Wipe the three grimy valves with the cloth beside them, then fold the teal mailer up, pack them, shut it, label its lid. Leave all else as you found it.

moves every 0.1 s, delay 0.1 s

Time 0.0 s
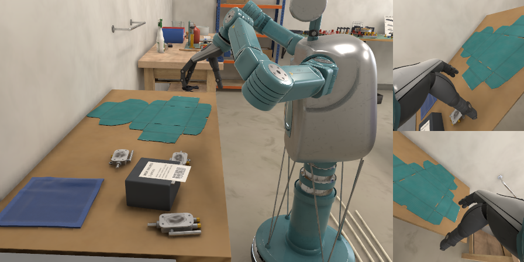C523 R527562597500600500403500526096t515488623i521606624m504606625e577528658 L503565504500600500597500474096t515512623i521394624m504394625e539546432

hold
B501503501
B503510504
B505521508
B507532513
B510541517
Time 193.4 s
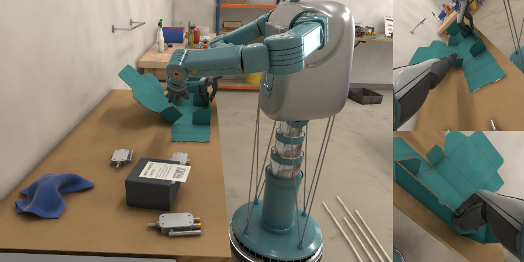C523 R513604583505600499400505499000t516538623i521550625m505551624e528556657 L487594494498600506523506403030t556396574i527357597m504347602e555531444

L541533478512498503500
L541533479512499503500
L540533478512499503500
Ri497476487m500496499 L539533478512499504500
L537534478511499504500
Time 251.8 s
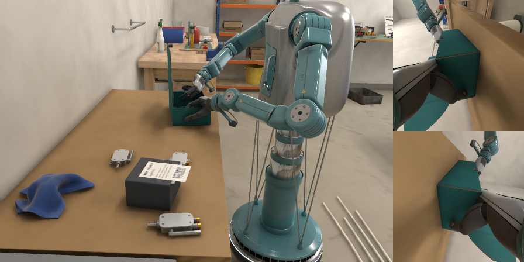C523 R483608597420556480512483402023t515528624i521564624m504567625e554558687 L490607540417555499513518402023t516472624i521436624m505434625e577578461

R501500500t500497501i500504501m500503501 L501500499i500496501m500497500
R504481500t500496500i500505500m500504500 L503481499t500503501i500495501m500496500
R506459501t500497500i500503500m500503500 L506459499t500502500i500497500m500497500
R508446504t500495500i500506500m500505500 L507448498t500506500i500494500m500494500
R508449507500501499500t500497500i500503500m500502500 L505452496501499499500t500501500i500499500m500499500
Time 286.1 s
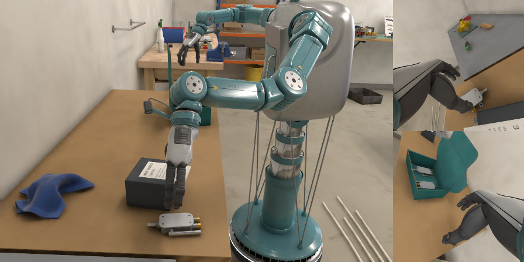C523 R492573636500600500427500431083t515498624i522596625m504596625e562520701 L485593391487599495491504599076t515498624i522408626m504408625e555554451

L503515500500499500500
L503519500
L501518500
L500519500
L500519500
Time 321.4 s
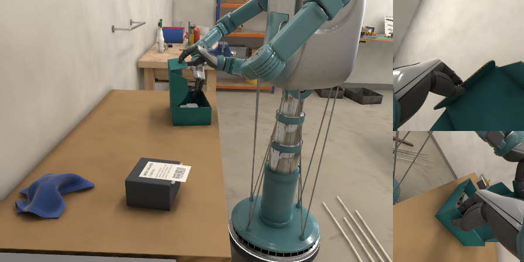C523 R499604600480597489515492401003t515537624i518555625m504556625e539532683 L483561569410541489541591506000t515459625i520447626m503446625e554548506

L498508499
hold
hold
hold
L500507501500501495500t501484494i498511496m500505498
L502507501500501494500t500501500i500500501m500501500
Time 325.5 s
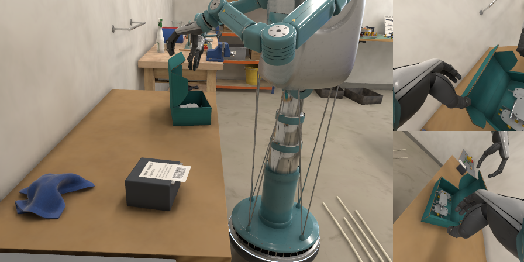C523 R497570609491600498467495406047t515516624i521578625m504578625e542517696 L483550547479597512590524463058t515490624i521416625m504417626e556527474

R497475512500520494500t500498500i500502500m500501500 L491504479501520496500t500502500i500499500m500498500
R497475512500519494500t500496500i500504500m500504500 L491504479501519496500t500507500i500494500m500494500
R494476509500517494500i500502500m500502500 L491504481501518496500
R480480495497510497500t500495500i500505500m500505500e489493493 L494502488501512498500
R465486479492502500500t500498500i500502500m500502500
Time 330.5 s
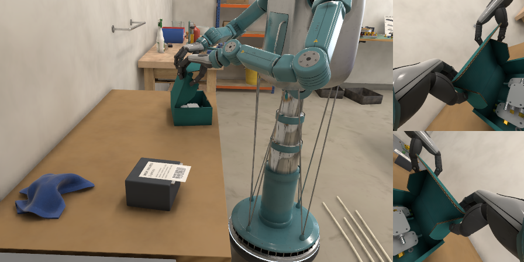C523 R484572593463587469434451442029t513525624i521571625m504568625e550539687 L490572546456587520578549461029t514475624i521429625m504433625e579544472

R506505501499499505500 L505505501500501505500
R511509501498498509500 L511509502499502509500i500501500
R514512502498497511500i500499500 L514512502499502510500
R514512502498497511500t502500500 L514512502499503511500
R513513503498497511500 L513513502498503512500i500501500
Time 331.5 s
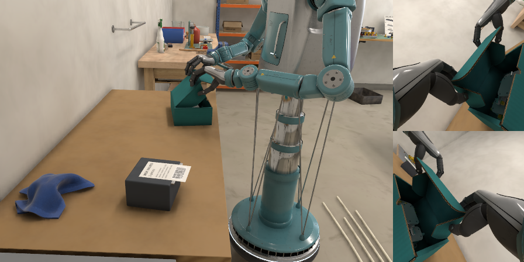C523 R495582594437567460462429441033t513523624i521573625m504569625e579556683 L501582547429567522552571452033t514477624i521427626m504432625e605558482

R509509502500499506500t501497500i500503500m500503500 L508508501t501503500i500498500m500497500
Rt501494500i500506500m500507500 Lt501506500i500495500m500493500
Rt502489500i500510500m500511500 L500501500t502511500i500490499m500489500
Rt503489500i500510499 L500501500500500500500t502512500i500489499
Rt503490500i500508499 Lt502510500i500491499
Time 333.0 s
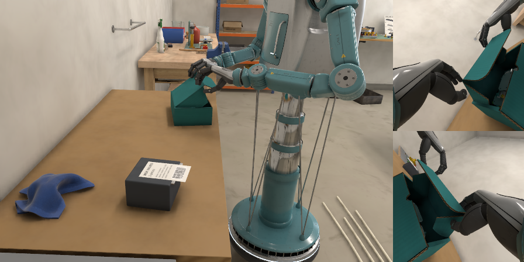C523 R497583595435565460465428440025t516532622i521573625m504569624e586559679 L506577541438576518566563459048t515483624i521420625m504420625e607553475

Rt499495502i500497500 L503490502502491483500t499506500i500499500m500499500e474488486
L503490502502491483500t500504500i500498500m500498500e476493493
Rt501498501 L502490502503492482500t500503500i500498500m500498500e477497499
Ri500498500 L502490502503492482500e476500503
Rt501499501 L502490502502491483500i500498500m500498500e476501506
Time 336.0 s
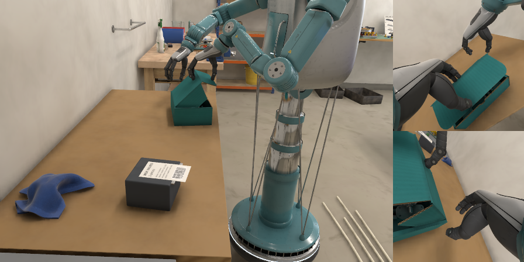C523 R473585598493600494433491426053t515513624i521581625m504581625e529519681 L506575569497599514600504496063t515492624i521414625m504414625e567556503

R469514472503500494500 L500503499500499503500t500499500
R467517464 L501507499500498510500
R476521464 L502511499501498515500t500499500e520507489
R492525469500501500500 L501513498501498516500
R503526477 L499513498500498515500
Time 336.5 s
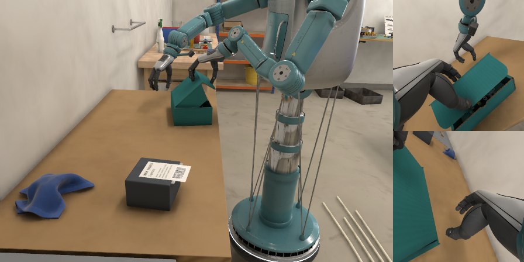C523 R461594583497600496433495426053t515513624i521581625m504581625e520522657 L505578568479597515598521499063t516492624i521415625m504415625e573559499

R507523483 L497513499500498512500
R505516490 L495513499500499508500
R503508495 L493512499
L491511499
L490510499500500499500t499499500
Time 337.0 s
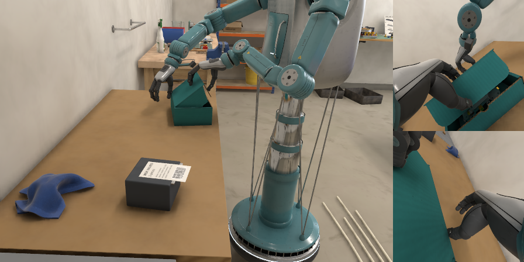C523 R463601578496600496433495426053t515513624i521581625m504581625e521526652 L502584568468594514595532500063t515492625i521415625m504415625e578560498

L492507499500500498500
L495504499
hold
hold
Lt499497500
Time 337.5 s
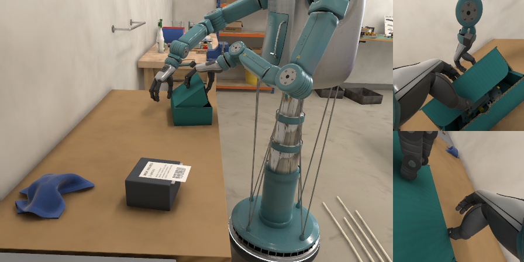C523 R463601578496600496433495426053t515513624i521581625m504581625e521526652 L500586567470594514595531500063t515493624i521415625m504415625e577560499

hold
L500505500500501499500
L500509500
L501511500
L502512501
L503512501500500500500t499496500
L504512501t500495500
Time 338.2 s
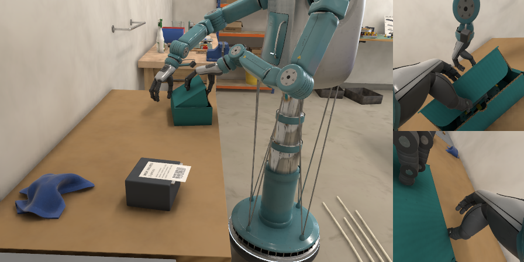C523 R463601578496600496433495426053t515513624i521581625m504581625e521526652 L501590568470594515595531500065t515494624i521414625m504413625e578561499

L505512501500501495500i500503500
L504511501500501491500t501492500i500505500m500503500e492496499
L503507501500501492500e491496499
Le496498500
L501503501
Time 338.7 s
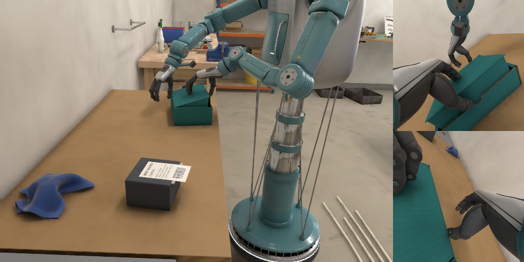C523 R463601578496600496433495426053t515513624i521581625m504581625e521526652 L503593568477596514597524499063t515493624i521417625m504411625e577560499

Lt500491500i500503500m500505500
Lt500490500i500504500m500506500
L501501501500501495500t500491500i500503500
L504499501499501490500t500495500i499500500m500504500
L506496501498502487500t499500500i500496500m501502500
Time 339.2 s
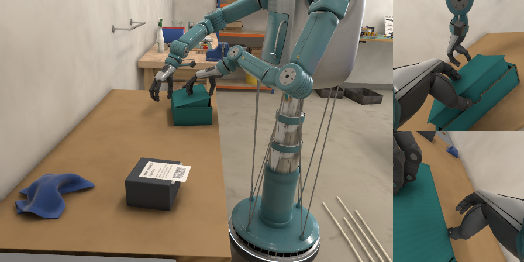C523 R463601578496600496433495426053t515513624i521581625m504581625e521526652 L503592568482597514598518498061t516490625i521418625m504411625e575559499

L508495501497502486500t499503500i500495500
R498491505t500495500i500505500m500505500 L508494501497502486500t500505500i500495500m500501500
R495475514 L508494501497502486500i500497500m500502500
R493463522 L507494501497502486500t500503500i500498500m500502500
R494460526t500494500i500506500m500506500 L506494501498502486500
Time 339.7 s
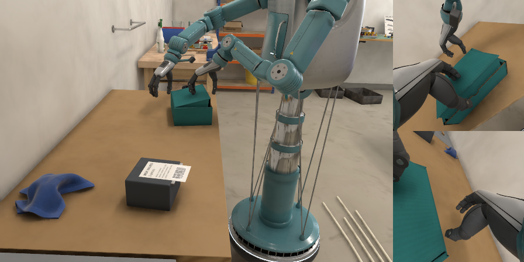C523 R462592584496600496432495426062t515508624i521585625m504585625e520521658 L508589568506599508600494494068t515494625i521412625m504410625e568557502

R500465529t500496500i500504500m500504500e501477533 L506494501498502487500t500502500i500498500m500501500
R510473533501501499500t500495500i500505500m500505500 L507494501497502487500
R519481537501502499500 L507494501497502487500t500502500i500498500e483491506
R523487539501502499500t500497500i500503500m500503500 L506494501497502487500e480487502
R525490539501502498500t500497500i500503500m500503500 L506496501498502489500m500500501e482487500
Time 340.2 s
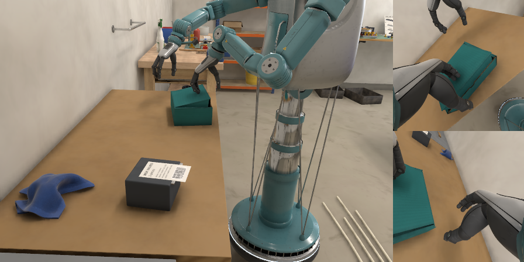C523 R469578603497600498431496428074t515502624i521592625m504592625e525513678 L512585568531595502595469491072t515496625i521410625m504410625e560552505

R526490538501502498500 L505500500499501491500e488490499
R526490538501502499500t500498500i500502500 L504505499499500495500m500499500e495495499
R526490538501502499500 L503509500
R526491538501502498500t500498500i500502500m500502500 L503511500500500499500
R526491538501502498500 L502511500
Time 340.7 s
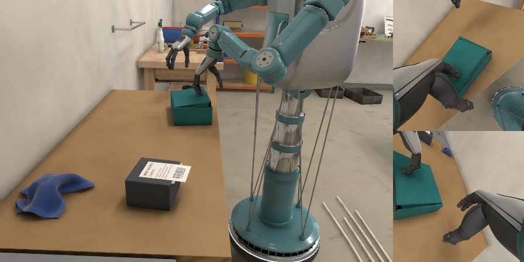C523 R483573623499600499428498431080t515499624i521594626m504594626e539507697 L514588568537593500593463491073t515497625i521409625m504409625e557550505

R525491539501502499500t500498500i500502500m500502500 L502511500
R526491539501502499500 L501511500
R520493530 L501509500
R510496515 L501505500
R502499503 L500502500
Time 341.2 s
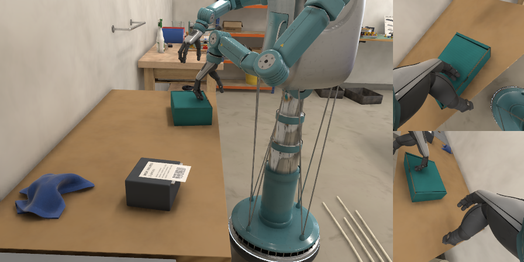C523 R493570637499600500426499432083t515498624i521596626m504596626e554502708 L515592568537593500592463491073t515497625i521409625m504409625e559551505

hold
hold
Lm500500501
hold
L500497500t500499500i500503500m500503501
L500480499t500497500i500505500m500505500
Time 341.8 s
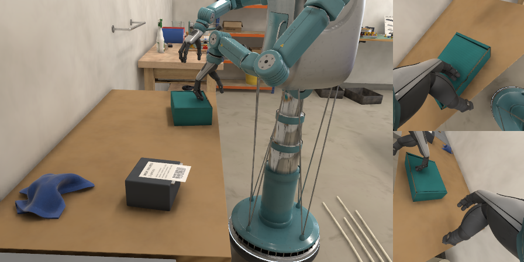C523 R493570637500600500426500432083t515498624i521596626m504596626e554502708 L515591568537593500592463491071t515496625i521411625m504411626e559551505

L499461495500500501500t500494500
L499462484500500506500t500491500i500505500m500505499
L499474472500500512500t500495500i500505500m500505500
L500486462500499516500i500505500m500505500
L500492458500499517500t500497500i500505500m500505500
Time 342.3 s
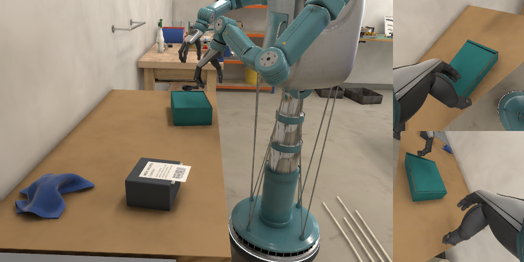C523 R493570637500600500426500432083t515498624i521596626m504596626e554502708 L514577558523597501597478491056t515489625i521418625m504418625e560549495

L499495457500500518500i500505500m500505500e531493453
L499495456500500518500t500495500i500505500m500505500
L499495456500500518500i500505500m500505500
L499496456500499518500t500494500i500505500m500505500
L499496456500499518500i500505500m500505500
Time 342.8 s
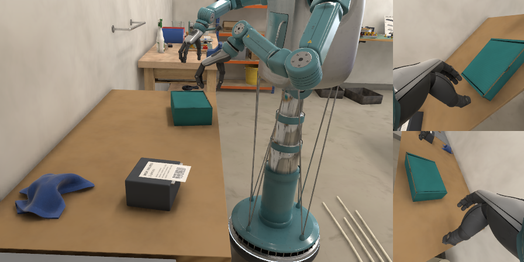C523 R493570636500600500426500432083t515498624i521596626m504596626e554502708 L511574533487599502599513492041t515483625i521426625m504427625e579544471

L500496459500500517500t500495500
L500497474499500511500t500499500i500501500m500501500
L500499491t500491498i500506499m500503499
L499500500500500500500t500497500i500501500m499500500
Lt500494499i500504500m500502500
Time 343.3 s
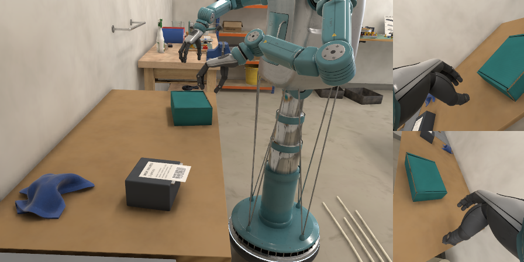C523 R493570637500600500426500432083t515498624i521596626m504596626e554502708 L510573524474597502596526492030t515476624i521432625m504430625e591538462

Lt500502500i500497500m500499500
Lt500502500i500498500m500499500 B500502499
B499507498
B498514496
B497521494
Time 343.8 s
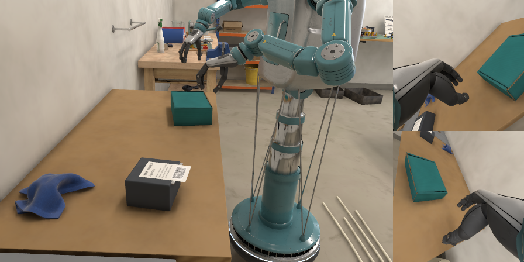C523 R494570635500600500426500433083t515498624i521596626m504596626e556502705 L510573522474597502596526491033t515477624i521429625m504429625e590538459

B496528492
B495535489
B495541487
B494547486
B493552485
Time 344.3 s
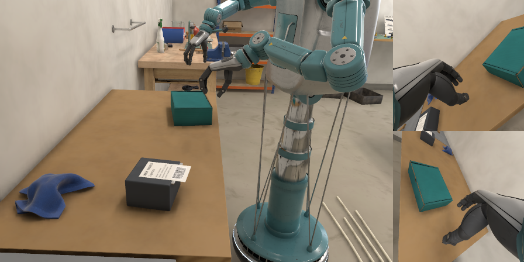C523 R502570620500600500423500436083t515498624i521596626m504596626e566502688 L513573506475597503596526487033t515477624i521429625m504429625e590538440

B493557483
B492561482
B492564481
B492566480
B492569479
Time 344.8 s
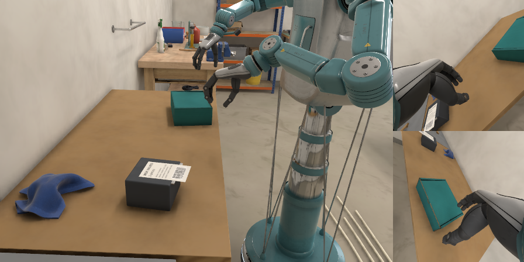C523 R514570591500600500418500442083t515498624i521596626m504596626e582502657 L516573477475597505595526480033t515477624i521429625m504429625e588538409

B491570479
B491571479
B491570479
B491569479
B492568479
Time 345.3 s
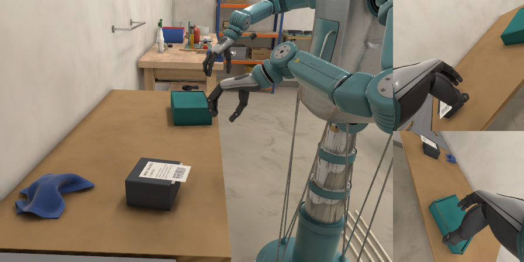C523 R524570560500600500414500449083t515498624i521596626m504596626e597502621 L517573446475597508593526472033t515477624i521429625m504429625e584538373

B492566480
B492562481
B492558483
B493553484
B494548485
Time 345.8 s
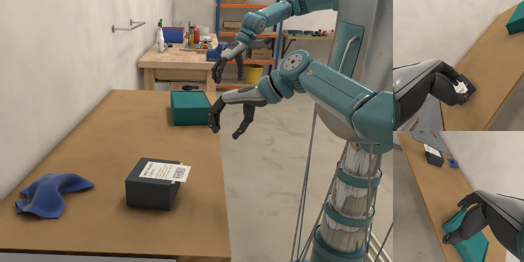C523 R531569534500600500411500455083t515498624i521596626m504596626e608502589 L516573421476597509590526466033t515477624i521429625m504429625e577538342

B495543487
B495537489
B496530491
B497523493
B498517495
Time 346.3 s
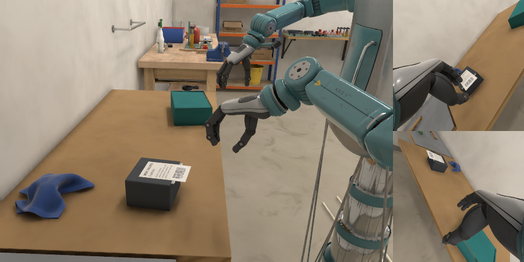C523 R533569520500600500409500458083t515498624i521596626m504596626e613502570 L515573407476597510589526463033t515477624i521429625m504429625e572538325

B498510497
hold
hold
hold
hold
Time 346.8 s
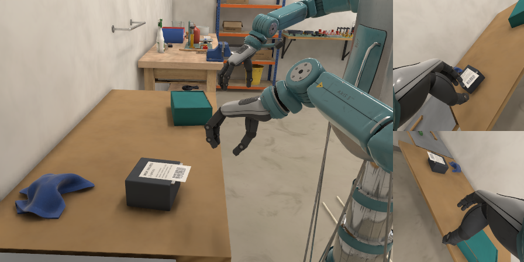C523 R534570519500600500409500459083t515498624i521596626m504596626e614502568 L515573407476597510589526462033t515477624i521429625m504429625e572538323

hold
hold
hold
hold
R500499500 L500499500
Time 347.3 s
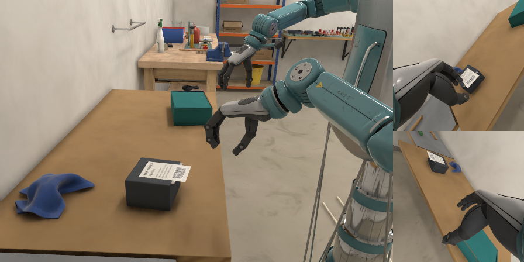C523 R533570519500600500409500459083t515498624i521596626m504596626e614502568 L515573406476597510589526462033t515477624i521429625m504429625e572538323

Re501504501 Le498504499
R500499500e502508501 Le495508499
Re502511502 Le494511499
Re502512502 Le492512499
Re502513502 Le492513499
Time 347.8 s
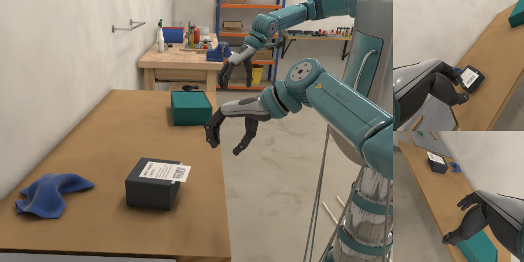C523 R533569519500600500409500459083t515498624i521596626m504596626e615506568 L515573406476597510589526462033t515477624i521429625m504429625e569542322

Re502514502 Le491514499
R500500500e501513502 Le492513500
Re501511501 Le493511500
Re501508501 L500500500e495508500
R500500500 Le497505500
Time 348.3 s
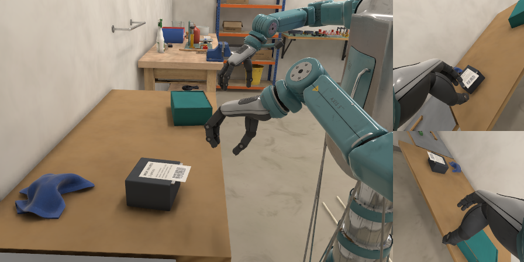C523 R533569519499600500409500459083t515498624i521596626m504596626e615512569 L515573406476597510589526463033t515477624i521429625m504429625e566548322

L500501500
hold
hold
L495508503502498507500
L490514507504496513500
L491516508504495516500
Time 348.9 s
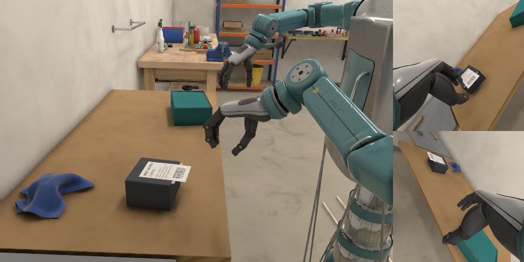C523 R534569519500600500409500459083t515498624i521596626m504596626e615513569 L513575407470595512588532465033t515477624i521429625m504429625e568552323

L494513507504495517500
L496510506504496517500
L497507505505496517500
L495509506505495517500
L494511507504495518500e518520514
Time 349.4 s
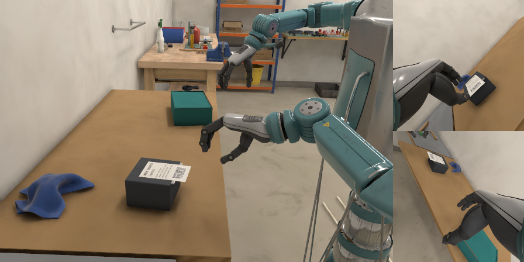C523 R534569519500600500409500459083t515498624i521596626m504596626e615513569 L509580411443581516577559476033t515477624i521429625m504429625e579563328

L493512507504495518500
L493512506504495517500
L493513506504495517500
L493514506504496516500
L492519506503497512500
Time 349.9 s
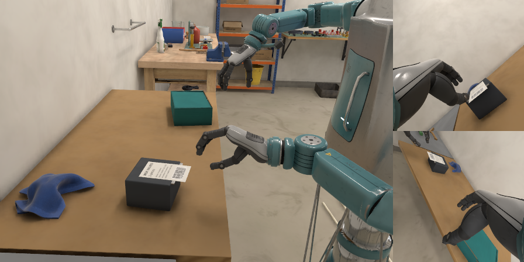C523 R534569519500600500409500459083t515498624i521596626m504596626e615513569 L505586414420559515557581488033t515477624i521429625m504429625e587572337

L491524505502498508500
L490525503
L492523502
L495514501500500500500
hold
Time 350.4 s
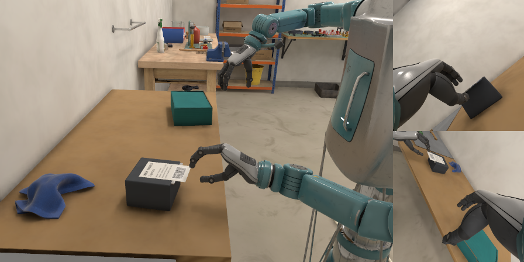C523 R534570519500600500409500459083t515498624i521596626m504596626e615513569 L500597417415550515549587491033t515477624i521429625m504429625e586576344

hold
hold
L495501500
L489501500
L486501500t500496500i500502500m500501500
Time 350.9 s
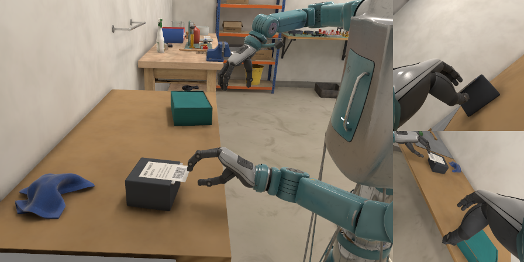C523 R534570519500600500409500459083t515498624i521596626m504596625e615513569 L497598417415550515549587491033t515477624i521429625m504429625e585576345

L487501501t500499500i500501500
L487501501t500496500i500502500
L488501501t500501500i500499500
L492501500i500499500
Li500499500
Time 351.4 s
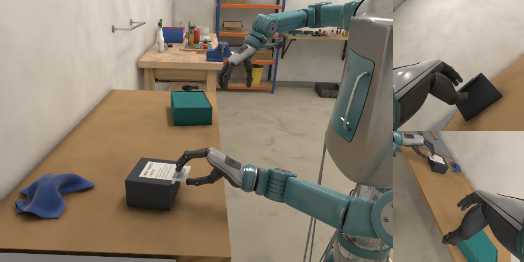C523 R534570519500600500409500459083t515498624i521596626m504596626e615513569 L492598417415550515549587491031t515475624i521430625m504430625e581576347

hold
Lt500498500i500502500m500502500
Lt500496500i500504500m500505500
Li500504500
Lt500496500i500504500m500505500
Lt500496500i500504500m500505500
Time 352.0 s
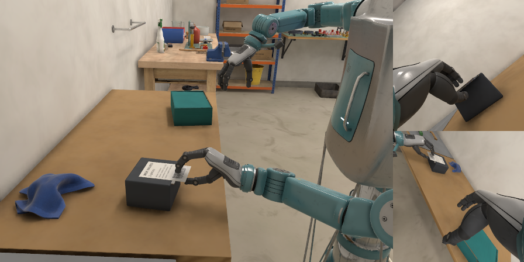C523 R534570519500600500409500459083t515498624i521596626m504596626e615513569 L492598417415550515549587491023t515472624i521434625m504435625e581576347

Li500504500m500505500
Lt500497500i500505500m500505500
Lt500497500i500505500m500505500
Lt500496500i500505500m500505500
Li500505500m500505500
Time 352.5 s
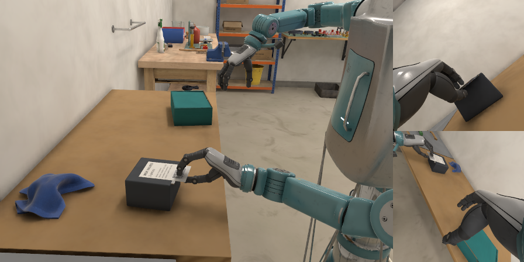C523 R534570519500600500409500459083t515498624i521596626m504596626e615513569 L492598417415550515549587491010t516467624i521441625m504443625e581576347

Lt500496500i500505500m500505500
Lt500496500i500505500m500501500
Lt499496500i500505500m500499499
Lt499496500i500501499m500499499
Lt500496500i500500499
